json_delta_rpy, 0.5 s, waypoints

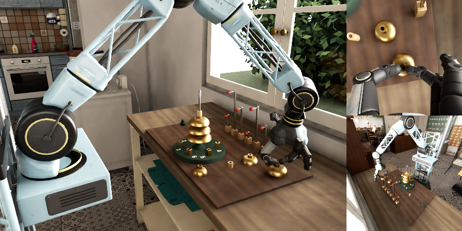R 752 -151 53, 8 24 -97, 95 -30 1, 10, tips 0 -19 158, 30 99 175, 0 14 161, -30 97 175. Base. Camera 41 -703 529, 45 83 -33, 88 -48 -2

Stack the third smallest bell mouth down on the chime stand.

{"arm": {"position": {"x": 0.0, "y": 0.0, "z": 4.0}, "rotation": {"roll": 0.0, "pitch": 0.1, "yaw": 0.0}, "grip": 0.00, "thumb": {"thumb_x": 0.0, "thumb_y": 8.9, "thumb_z": -4.9}, "index": {"index_x": 0.0, "index_y": -4.2, "index_z": 1.7}, "middle": {"middle_x": 0.0, "middle_y": -14.2, "middle_z": -8.3}, "ring": {"ring_x": 0.0, "ring_y": -1.4, "ring_z": 0.5}}, "base": {"forward": -0.5, "left": 0.0, "turn_left": 0.0}}
